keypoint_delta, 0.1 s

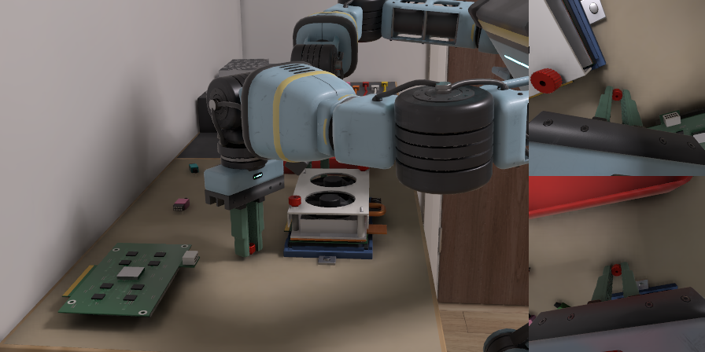R 78 390 1163, 0 100 0, 99 0 -14, 16. L -37 392 899, 0 100 0, -67 0 -74, 16. Base. Camera 409, -1 31 95, 100 4 0

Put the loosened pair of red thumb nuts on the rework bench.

R500504500484500505517500496 L500504500487500489512500512 B500500500
